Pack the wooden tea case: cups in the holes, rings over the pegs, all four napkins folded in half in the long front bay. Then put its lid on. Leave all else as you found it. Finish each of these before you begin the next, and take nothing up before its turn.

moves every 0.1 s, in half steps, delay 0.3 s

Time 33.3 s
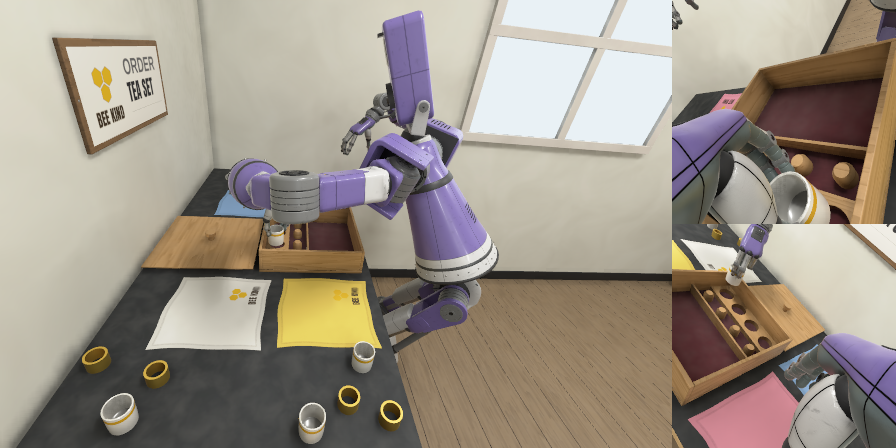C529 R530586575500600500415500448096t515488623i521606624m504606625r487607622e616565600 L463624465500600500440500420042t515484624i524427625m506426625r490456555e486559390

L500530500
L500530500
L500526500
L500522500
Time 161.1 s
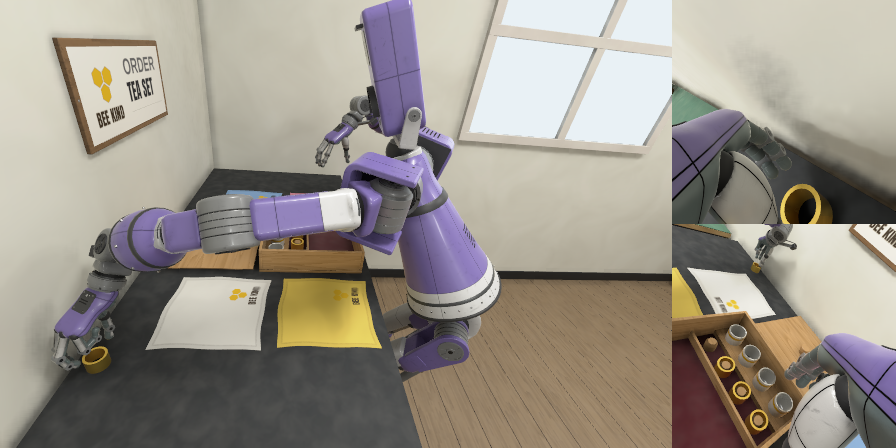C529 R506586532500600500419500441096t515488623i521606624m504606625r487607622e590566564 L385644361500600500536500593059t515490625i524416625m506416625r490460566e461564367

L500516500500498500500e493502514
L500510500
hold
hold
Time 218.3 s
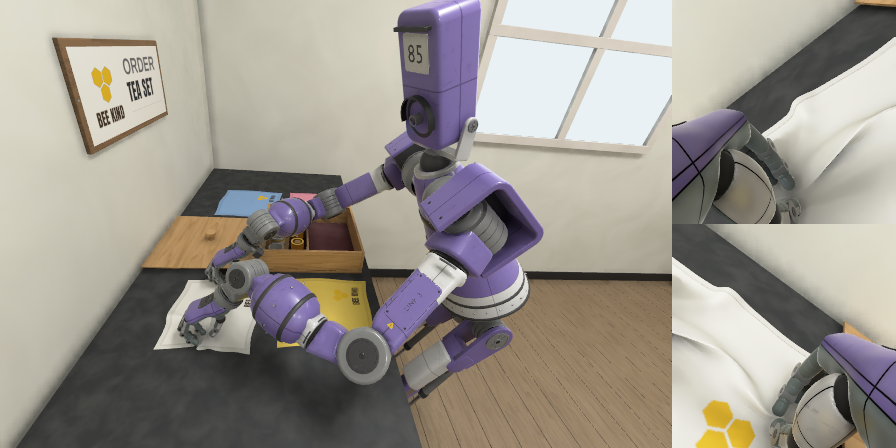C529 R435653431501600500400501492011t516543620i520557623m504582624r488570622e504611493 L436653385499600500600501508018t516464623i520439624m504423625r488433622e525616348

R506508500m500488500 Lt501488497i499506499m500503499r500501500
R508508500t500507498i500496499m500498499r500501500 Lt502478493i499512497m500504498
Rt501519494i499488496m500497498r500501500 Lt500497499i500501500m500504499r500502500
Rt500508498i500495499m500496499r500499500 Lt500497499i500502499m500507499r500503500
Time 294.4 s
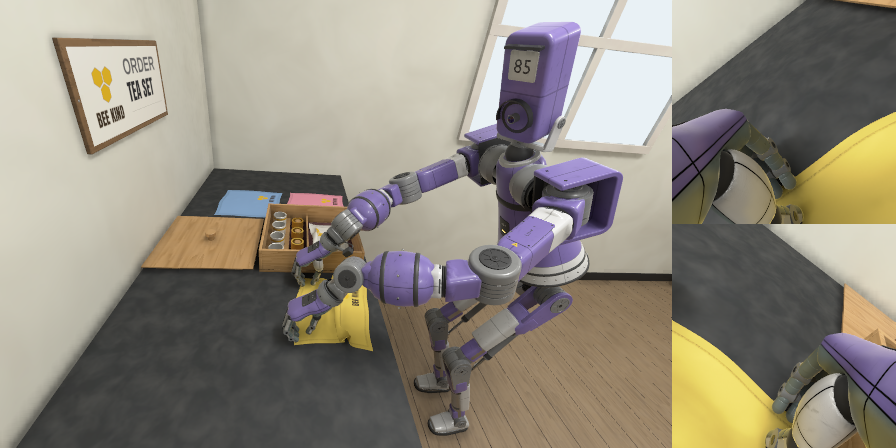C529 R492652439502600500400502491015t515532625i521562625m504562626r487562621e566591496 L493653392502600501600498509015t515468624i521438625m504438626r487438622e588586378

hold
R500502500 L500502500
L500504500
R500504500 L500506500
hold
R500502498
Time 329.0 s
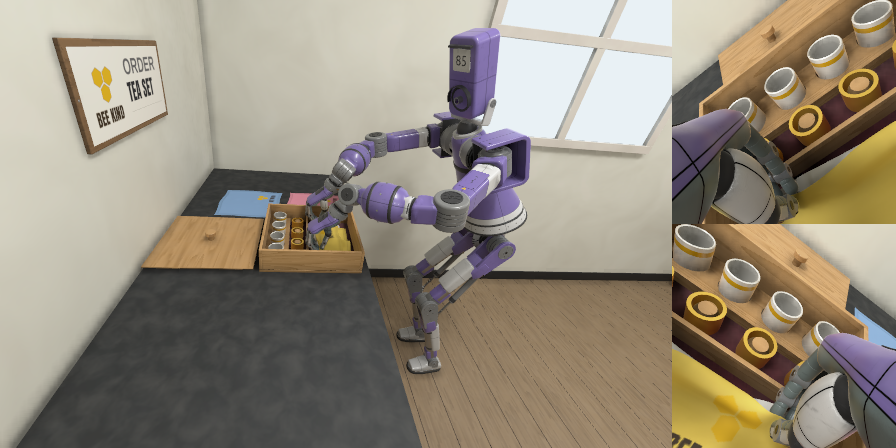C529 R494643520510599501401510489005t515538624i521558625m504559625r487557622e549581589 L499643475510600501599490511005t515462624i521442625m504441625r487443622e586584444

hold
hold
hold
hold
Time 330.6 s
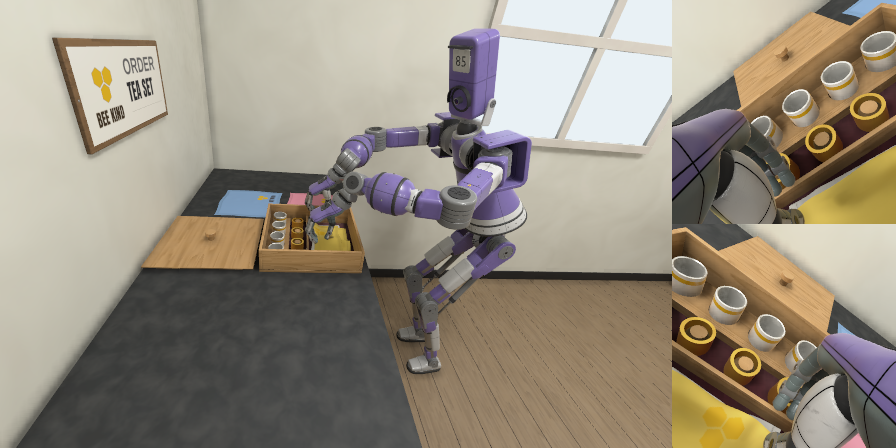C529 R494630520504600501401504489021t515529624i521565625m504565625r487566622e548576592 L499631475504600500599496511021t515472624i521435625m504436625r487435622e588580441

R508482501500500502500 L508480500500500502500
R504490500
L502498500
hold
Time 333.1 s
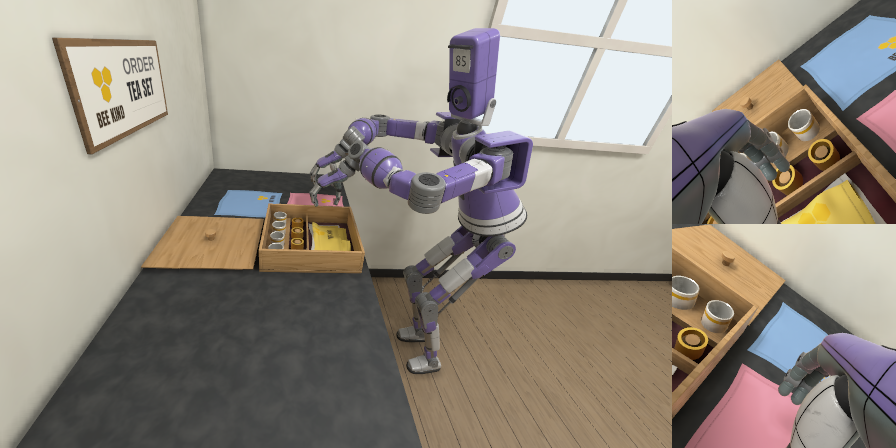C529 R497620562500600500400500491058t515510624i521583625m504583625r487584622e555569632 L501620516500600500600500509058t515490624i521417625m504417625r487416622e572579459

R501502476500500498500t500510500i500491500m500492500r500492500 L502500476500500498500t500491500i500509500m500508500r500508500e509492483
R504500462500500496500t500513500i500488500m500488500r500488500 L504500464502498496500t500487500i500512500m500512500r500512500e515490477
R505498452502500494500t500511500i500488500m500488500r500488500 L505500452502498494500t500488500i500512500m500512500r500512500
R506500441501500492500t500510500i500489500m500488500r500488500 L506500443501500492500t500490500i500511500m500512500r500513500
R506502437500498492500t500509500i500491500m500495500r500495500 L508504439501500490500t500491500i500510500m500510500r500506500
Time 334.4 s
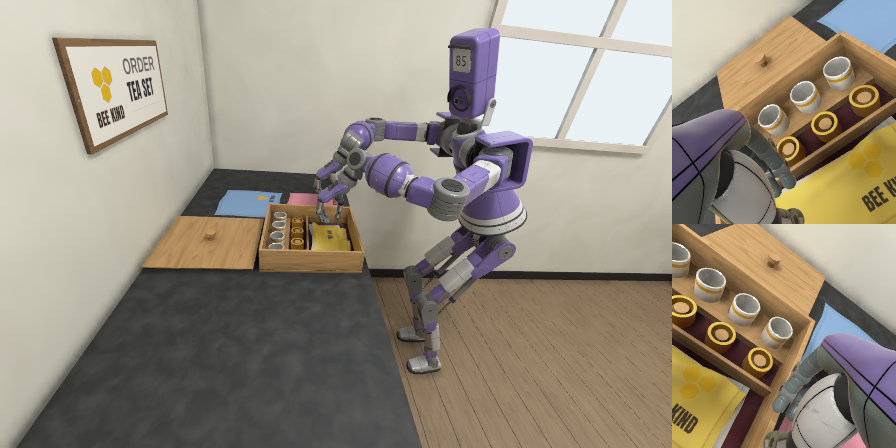C529 R503621532518598502402519490015t515532624i521561625m504563625r487563622e547569602 L507621487518598502598481510016t515469624i521439625m504438625r487437622e584576444

R520548475503500482500t501506499i500496499m500498499 L520550475501500480500t500498500i500501500m500501500e502506500
R519556481501500484500t500501500i500501500m500499500 L519556483501500484500t499503501i500498500m500499500
R513560491501500488500t500498501i500501501m500501501 L515558491501500488500
R510556497501500492500t499496501m500502501 L510554497500500492500
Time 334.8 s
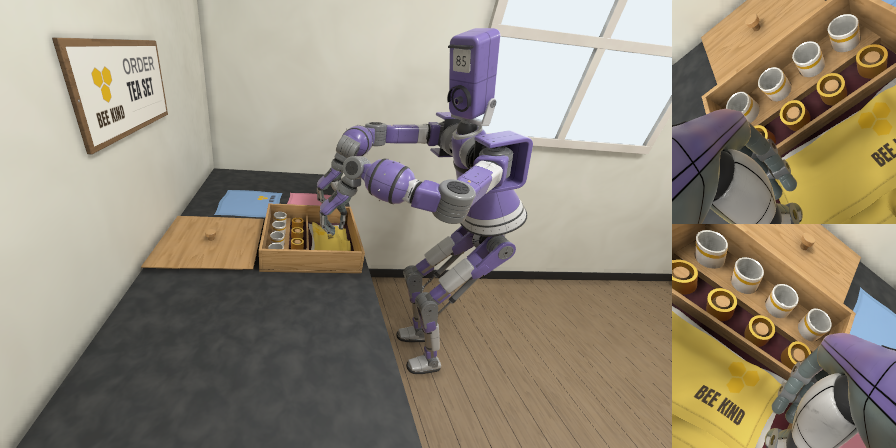C529 R507626523532595504406532490015t515532624i521562625m504562625r487563622e547572593 L512626479532595504594467510011t516466623i521440625m504439625r487437622e585576443

R506546500 L504546500
R504540500 L502540502
R502528500 L502528500
R500520500 L502520500
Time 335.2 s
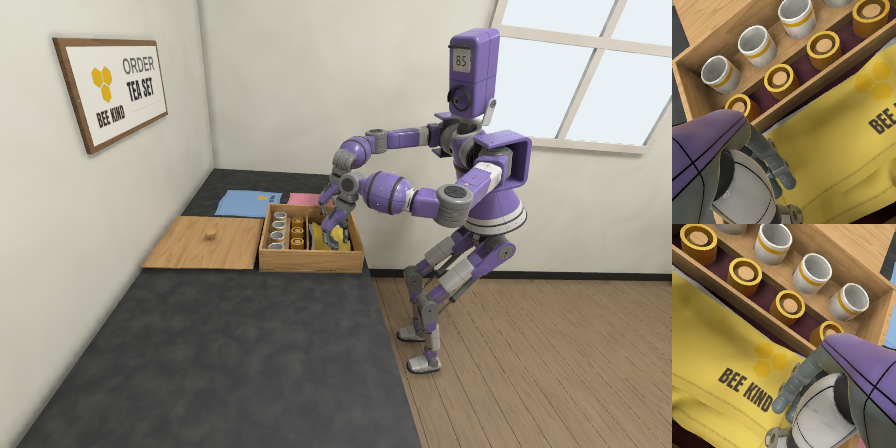C529 R511638521541591505410542491014t515532624i521562626m504562626r487563622e549578588 L516638476541591504590458510015t515468624i521438625m504438625r487437622e586580443

R500510500 L500510500
hold
hold
hold
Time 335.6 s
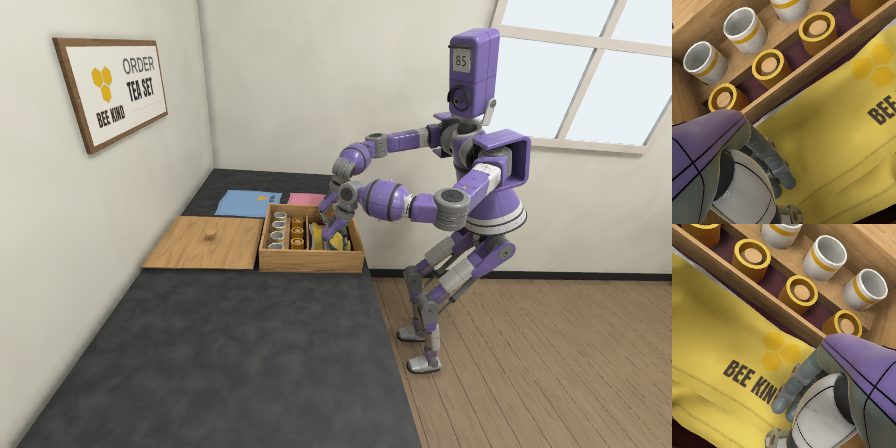C529 R511645521542591505410542490015t515532624i521562626m504562626r487563622e549582587 L516645476542591504590458510015t515468624i521438625m504438625r487437622e586583444

hold
R500502500
L500502500
R500502500
L500502500
R500502500
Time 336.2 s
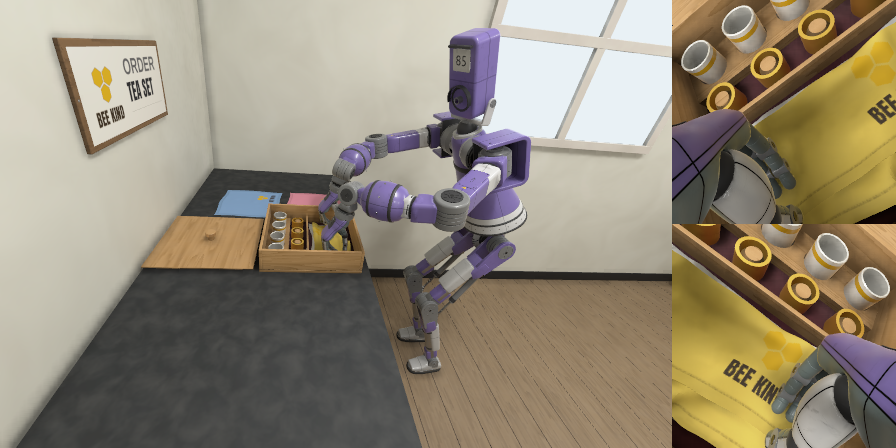C529 R511646521541591505410542491015t515532624i521562626m504562626r487563622e549582587 L516646476542591504590458510015t515468624i521438625m504438625r487437622e586583444

L500502500
hold
hold
hold
R500504500 L500504500
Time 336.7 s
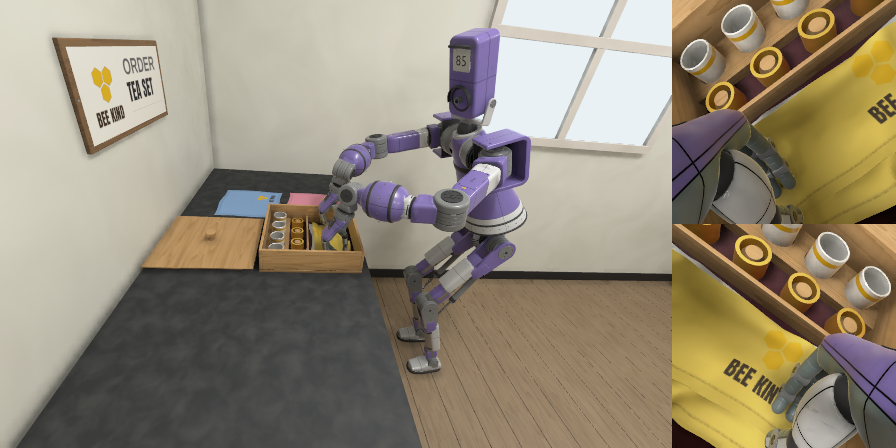C529 R511646521541591505410542490015t515532624i521562626m504562626r487563622e550583587 L516646476542591504590458510015t515468624i521438625m504438625r487437622e586584444

R500506500 L500506500
R500506500500500498500 L500506500
R500504500 L500504500
R500502500
hold
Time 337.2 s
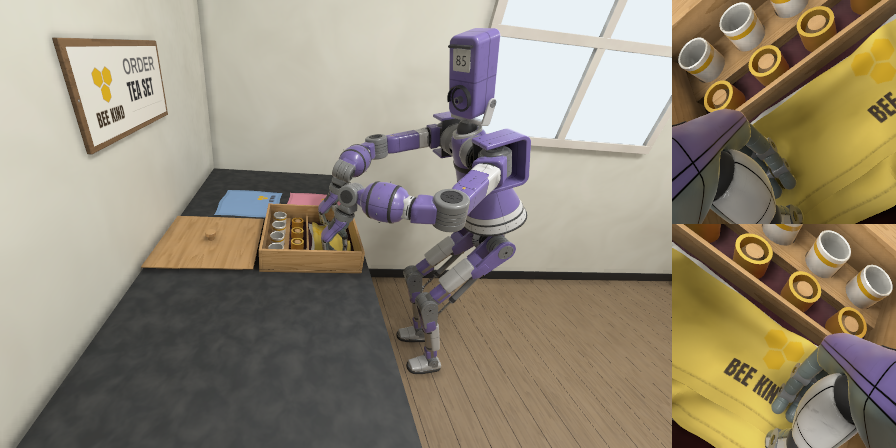C529 R511647521542591505410542490015t515532624i521562626m504562626r487563622e550583587 L516647476542591504590458510015t515468624i521438625m504438625r487437622e586584444

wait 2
R500502500 L500502500
hold
R500502500 L500502500
L500502500
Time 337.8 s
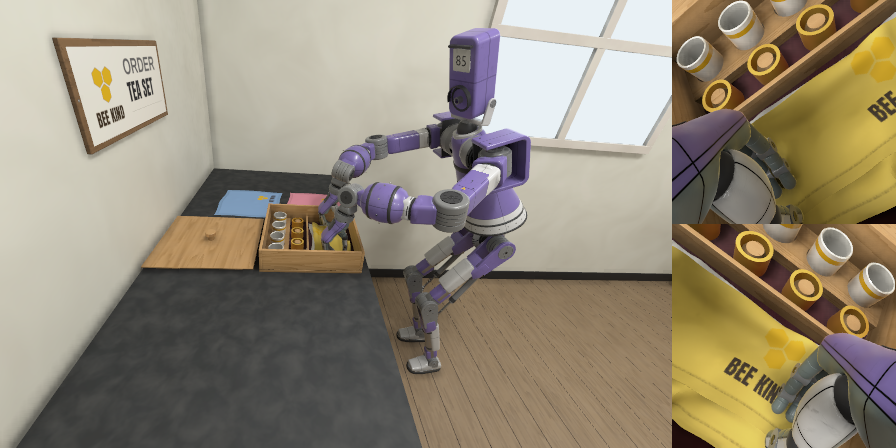C529 R511647521542591505410543490015t515532624i521562626m504562626r487563622e550583587 L516647476542591504590458510015t515468624i521438625m504438625r487437622e586584444

R500502500
L500502500
R500502500 L500502500
R500502500 L500502500
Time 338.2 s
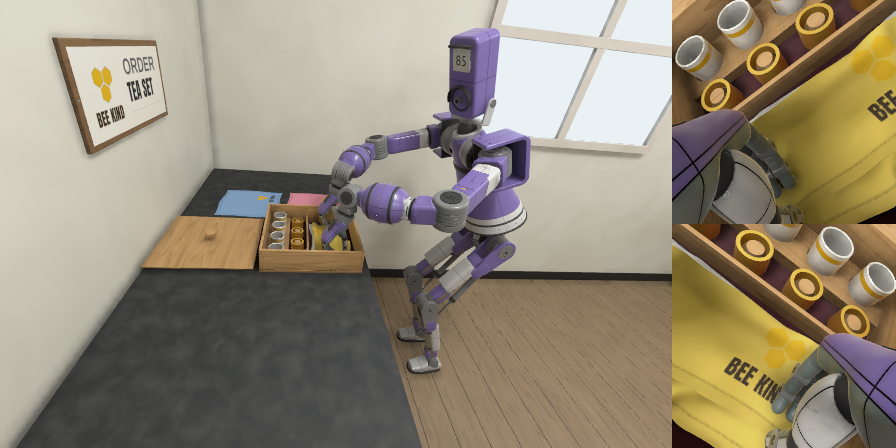C529 R511648521542591505410543490015t515532624i521562626m504562626r487563622e550583587 L516648476542591504590458510015t515468624i521438625m504438625r487437622e586584444

R500502500 L500502500
R500502500 L500502500
L500502500
hold
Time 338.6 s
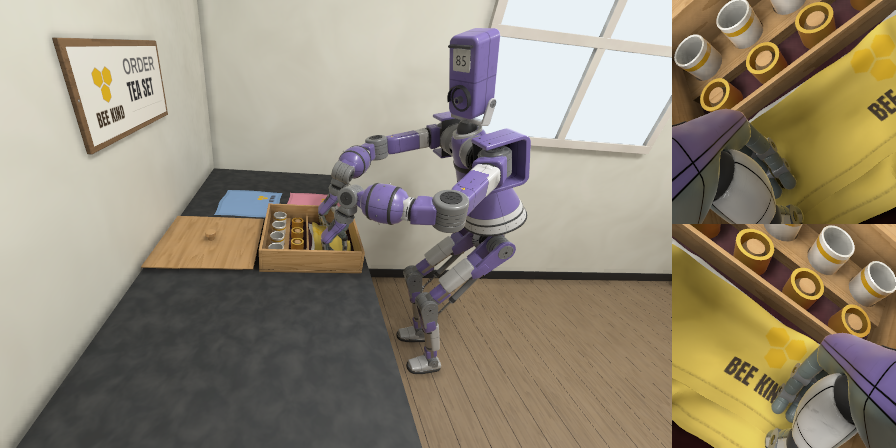C529 R511648521542591505410543490015t515532624i521562626m504562626r487563622e550584587 L516648477542591504590458510015t515468624i521438625m504438625r487437622e586585444

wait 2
R500502500
L500502500
R500502500
R500502500 L500502500
hold
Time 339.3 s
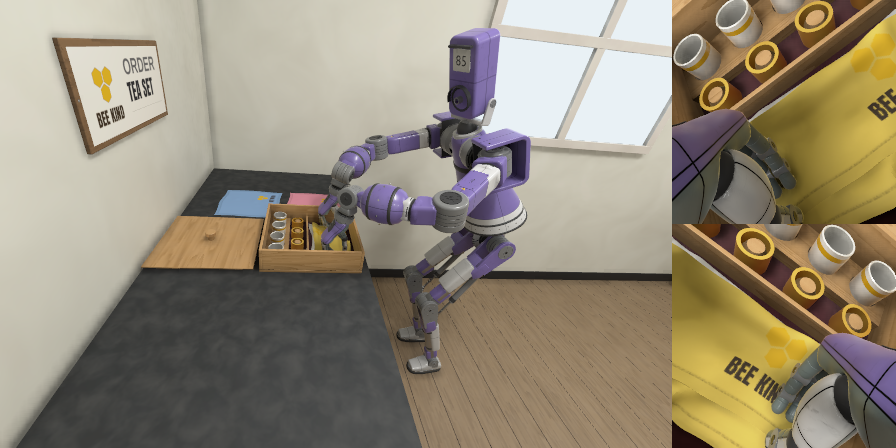C529 R511649521542591505410543490015t515532624i521562626m504562626r487563622e550584587 L516649477542591504590458510015t515468624i521438625m504438625r487437622e586585445

R500502500 L500502500i500500501
hold
R500502500 Li500499501
Ri500501500 L500502500502500498500
hold
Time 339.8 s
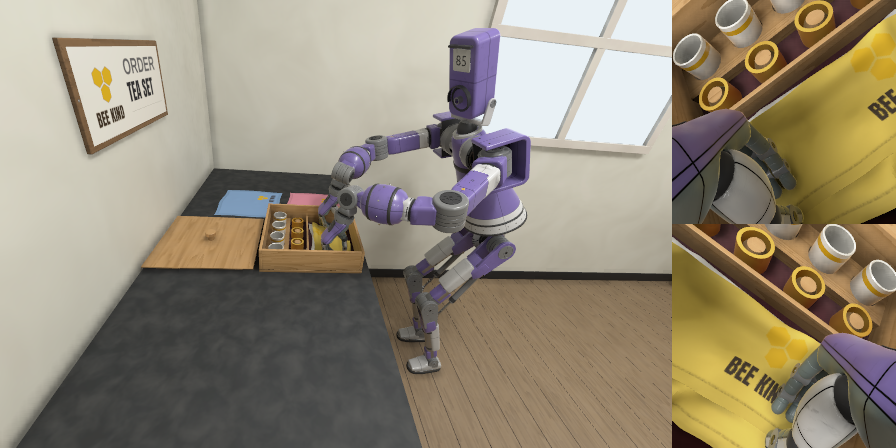C529 R511649521542591505410542490015t515532624i521561626m504562625r487563622e550584587 L516649477541591504590458510015t515469624i521439625m504438625r487437622e586585445

L502502500500500500500
Ri500502500 Li500498500
hold
Li500498500
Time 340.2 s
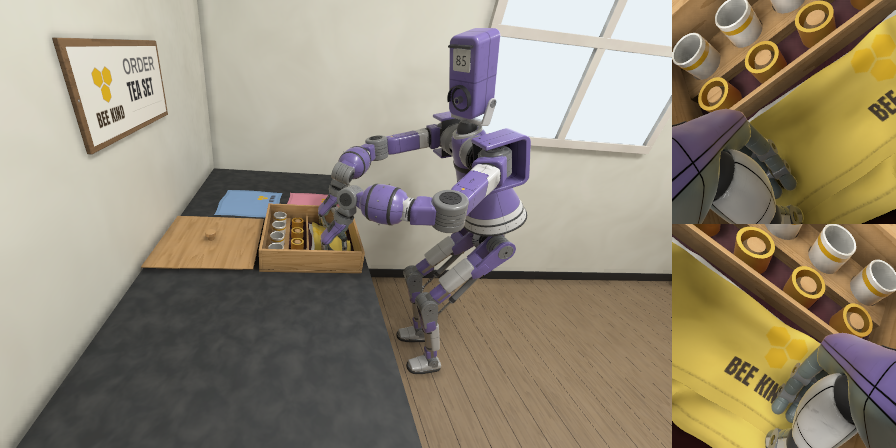C529 R511649521542591505410542490015t515532624i521561625m504562625r487563622e550584587 L516649477542591505590458510015t515469624i521439626m504438625r487437622e586585445

hold
R504502502 L502502500
R508502501 L506502500i500498501
R508502501 L508502500
R510502501m500500499 L508502500
R510502501 L508502501
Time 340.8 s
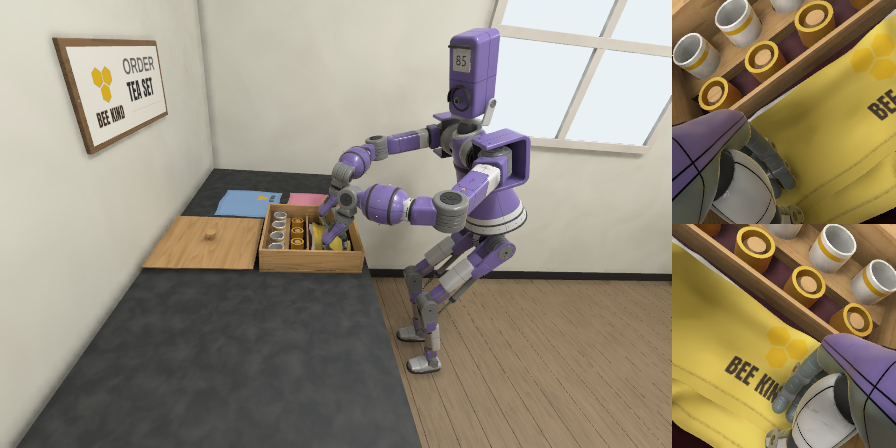C529 R512649521542591505410542490015t515532624i521562625m504562625r487563622e550584587 L516649477542591505590458510015t515469624i521438625m504438625r487437622e586585445

R508502501 L508502501
R506502500500500500500 Li500498500
Rm500500501
hold
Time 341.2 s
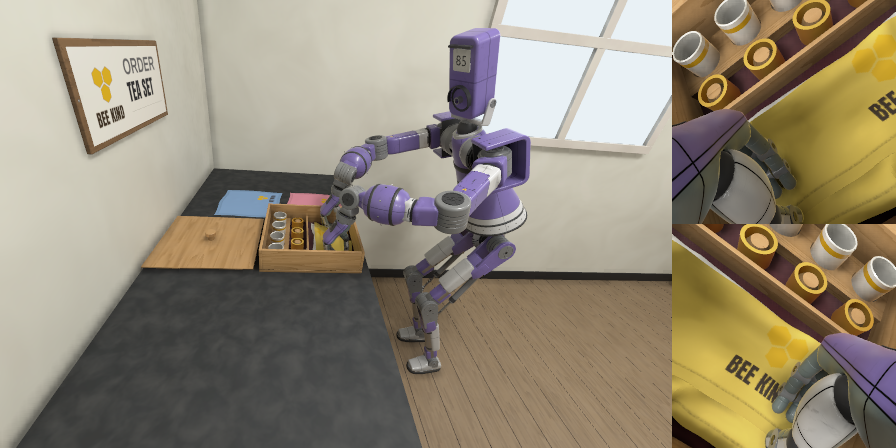C529 R514649521542591505410542490015t515532624i521562625m504562624r487563622e550585589 L518649477542591505590458510015t515469624i521438626m504438625r487437622e587585443

hold
hold
R496502500i501501501 L498502500
R494502498 L494502498
R492502499m500501500 L492502499
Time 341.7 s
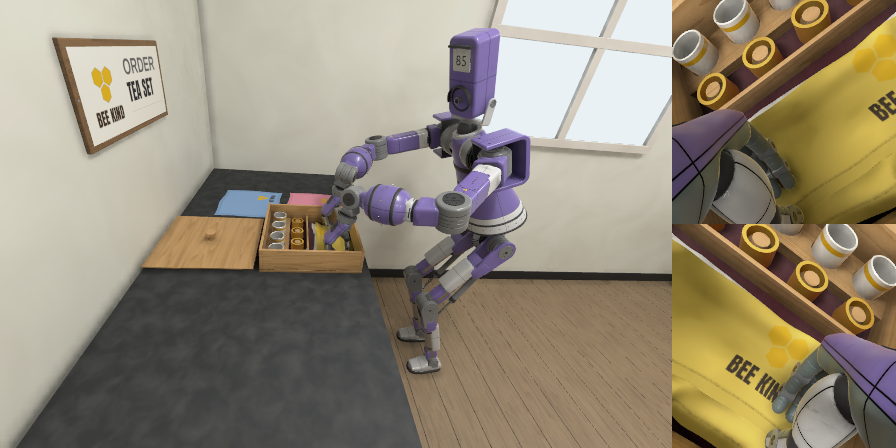C529 R514649521542591505410542490015t515532624i521562625m504562625r487563622e550585589 L518649477542591505590458510015t515469624i521438625m504438625r487437622e587585443

R490502499 L492502499
R490500499 L492502499
R492500499i500504501 L492502499m500499501
Li500497501
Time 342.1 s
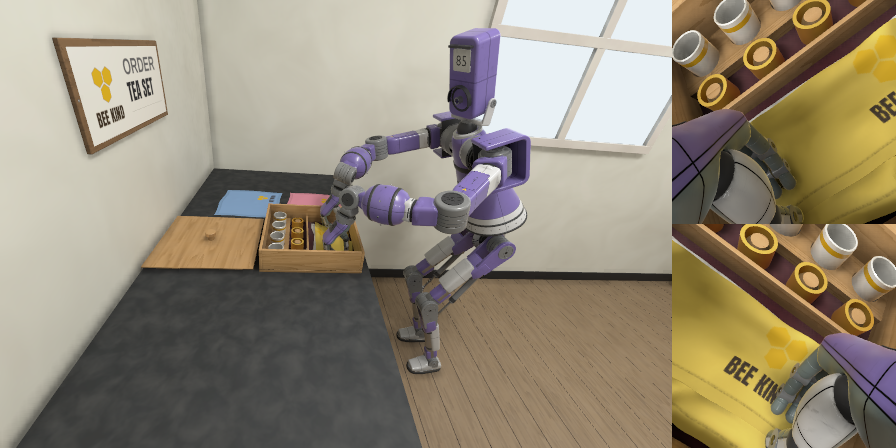C529 R513649521542591505410542490014t515532624i521560625m504561625r487563622e550585588 L517649477542591505590458510015t515469624i521439625m504438625r487437622e587585444

R496502500m500501501
Ri500504500
hold
Ri500504500 Lm500498501
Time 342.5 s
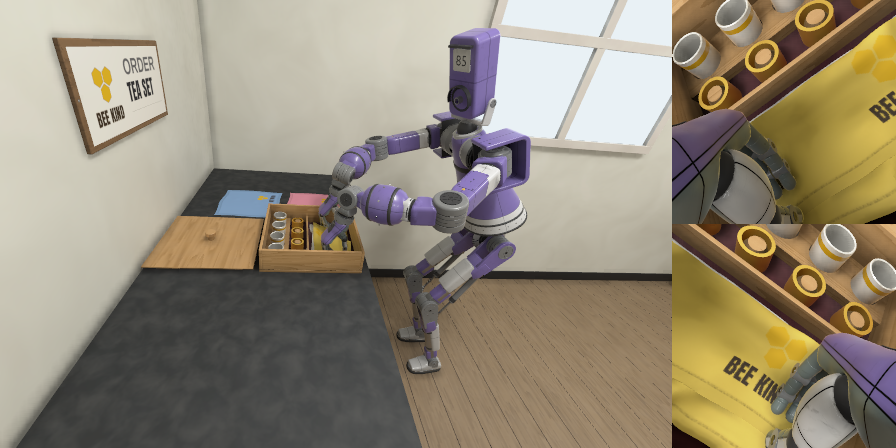C529 R512649521542591505410542490014t515532624i521561625m504562625r487563622e550584587 L516649476542591505590458510015t515469624i521439625m504439625r487437622e586585445

Rm500502500
Ri500503501 Li501497502
R500496500t500495500i499508501m500507500r500504500 L500498500t500504500i501492501m500494500r500497500
R498484498500500502500t500490500i499515501m500513500r500509500 L500484500t500509500i501485501m501487500r500491500
R496466498500500504500t500485500i499521500m500517500r501510500 L498466500500500502500t500514500i500478499m501482499r501491500
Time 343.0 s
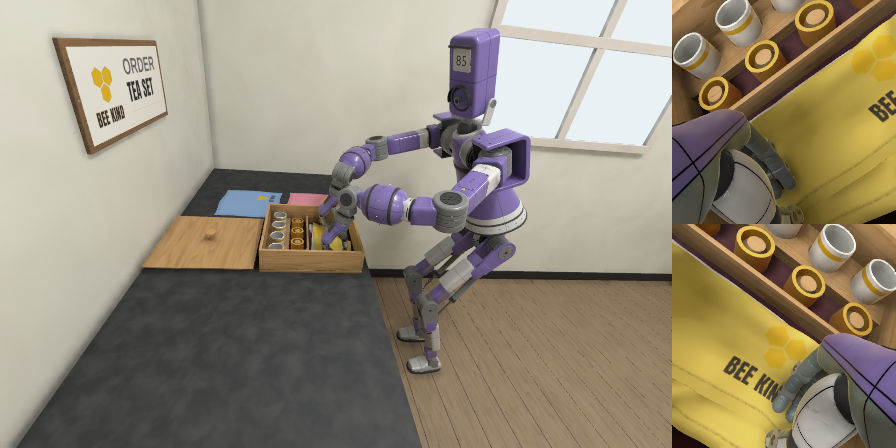C529 R512649521542591505410542490015t515532624i521562625m504562625r487563622e550584587 L516649476542591505590458510015t515469624i521439625m504439625r487437622e586585445

R494446500498500506500t500484500i500517499m500515500r500514500 L494446500499500508500t500516500i500480499m500484500r501488500
R492430502499500510500i501507499m500508500r500511500 L490430503499500512500i499492499r500489500
R486420507499500516500i501500500m500503500r500509500e489454523 L487420509499500516500m499497500r500490500
R481422513497500522500r500504500 L483422513497500520500i500503500
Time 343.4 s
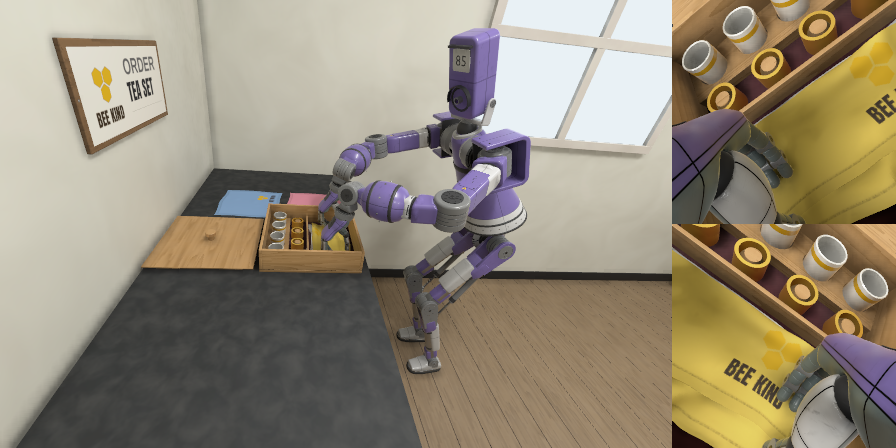C529 R511644521540592505409540490043t515520624i520580626m504577625r488572622e550583588 L516644476541591504591459510042t515479625i522421626m505424625r488429622e586584444

R476432528498500524500 L476432526498500524500i500502500
R473448546498500524500i500499500 L471450542498500526500e490484505
R474476564497500520500 L472476562499500520500e475492520
R475494580499500516500 L473492580499500516500
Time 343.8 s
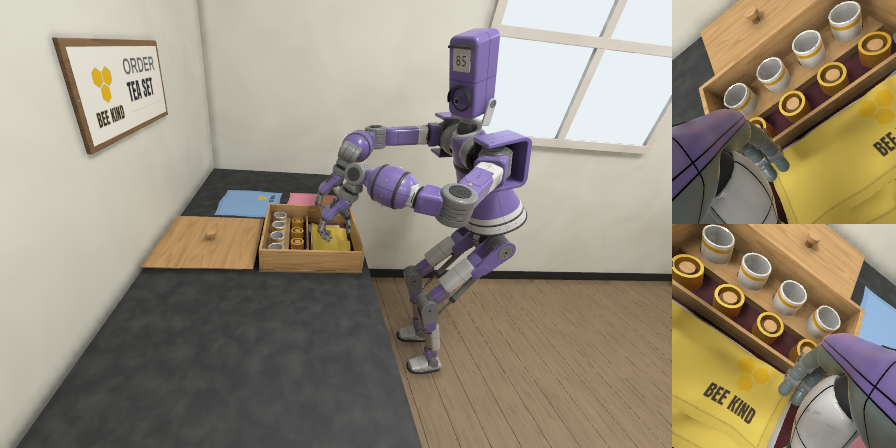C529 R507627523526596503404527490056t515512624i521583625m504582625r488583622e547574593 L512627478527596503596473511055t515488624i521417625m504418625r488417622e587578441

R477500586499500510500 L475500584499500512500
R481500585499502508500e517498577 L481502585499502510500
R483502585500502508500e521496575 L483502585499502508500
R485502585500500508500e524498571 L483500583500500508500
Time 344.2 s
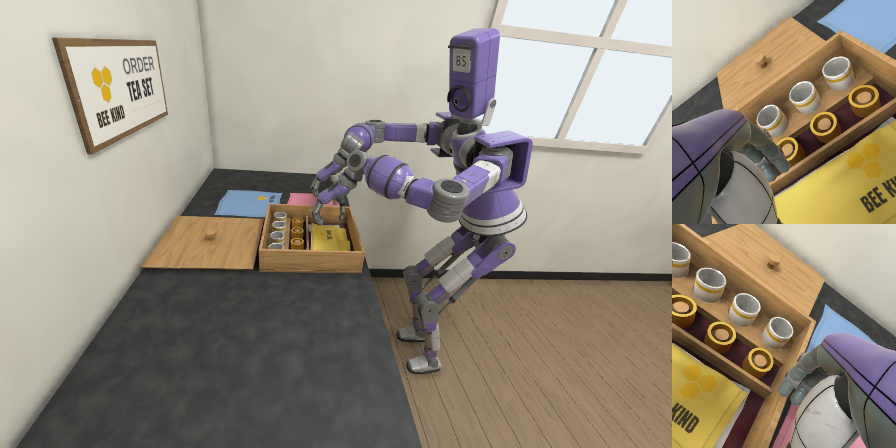C529 R501622538512599501401512490056t515511624i521582625m504582625r488583622e548571608 L505622493513599501599487511055t515488624i521418625m504418625r488417622e583577445

R485500587500500506500 L483500585500500508500
R486500589498502504500 L483500587500502506500
R487502585498502504500 L485500585498502506500
R485500585500500506500 L485500585e466498564
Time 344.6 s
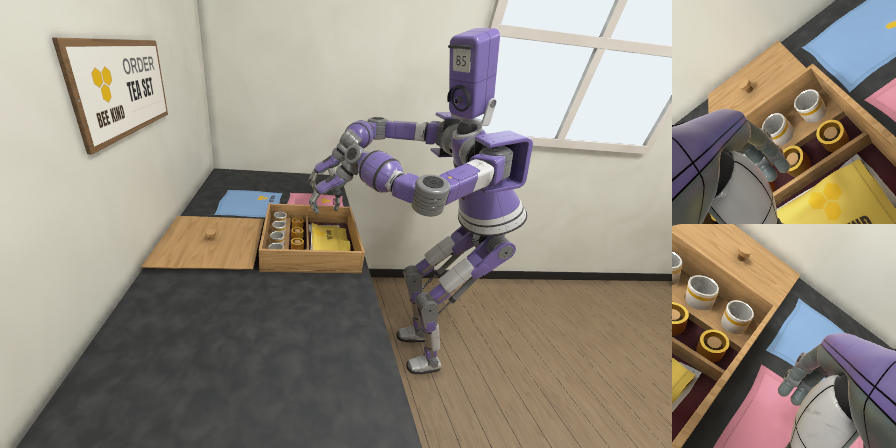C529 R496622557506600501401506490056t515511624i521582625m504582625r488583622e552571625 L501622512507600501599493510055t515488624i521418625m504418625r488417622e574579456

R485500587500500504500e536494556 L485500587500500504500e470496566
R487500587500502504500e535492552 L485500585500502506500e474498570
R485498587500502504500e537494548 L485498585500502506500e479498573
R485506585e535500542 L485506583500500504500e481500577
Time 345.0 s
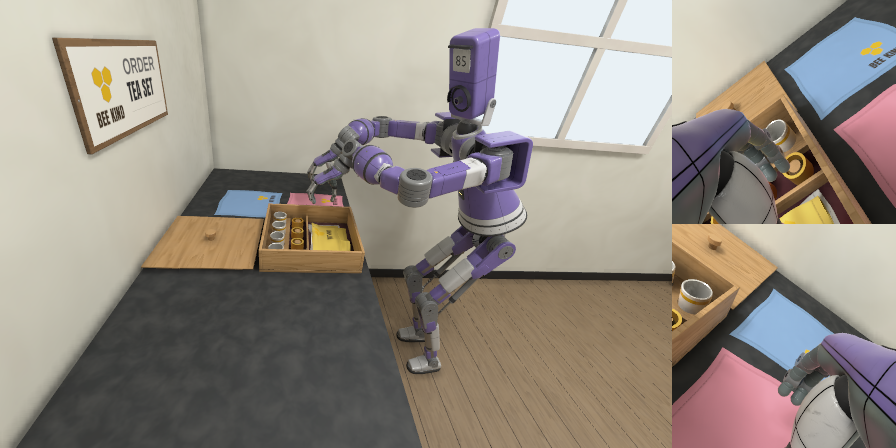C529 R493623576502600500400502491056t515511624i521582625m504582625r488583622e559572639 L497623531503600500599497509055t515488624i521418625m504418625r488417622e566580470

R485516577500500502500e530504532 L485518575
R486536565e523510523 L486536565
R489558541 L489558541
R493578522 L493578522
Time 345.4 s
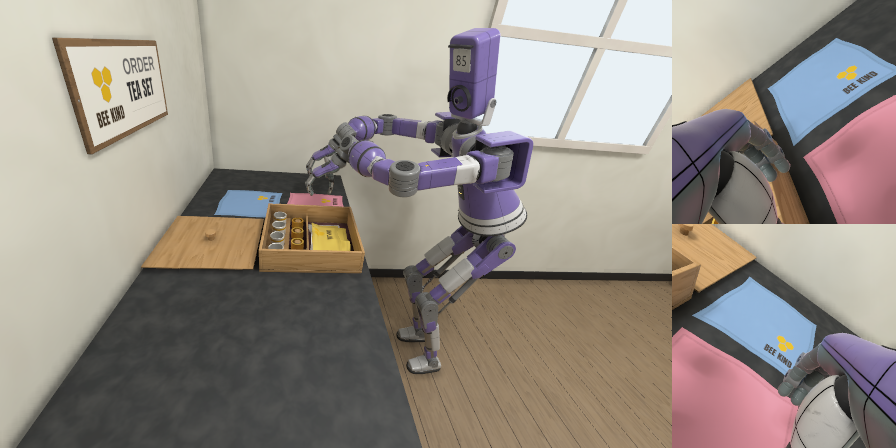C529 R490623595500600500400500492056t515511624i521582625m504582625r488583622e567571649 L493624549500600500600500509055t515488624i521418625m504418625r488417622e561579486

R497582512 L497582510
R498574506 L498574504
R500562500 L500562502
R500550500 L500552500
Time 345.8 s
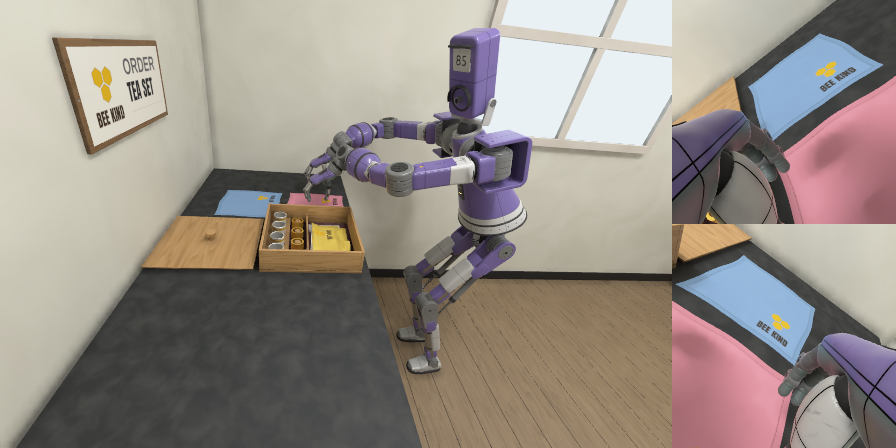C529 R488637603500600500400500492056t515511624i521582625m504582625r488583622e570575652 L491637557500600500600500509055t515488624i521418625m504418625r488417622e560584497

R500536500 L500536500
R500526500e498506496 L502526500
R500512500e498498498 L500512500e500500498
hold
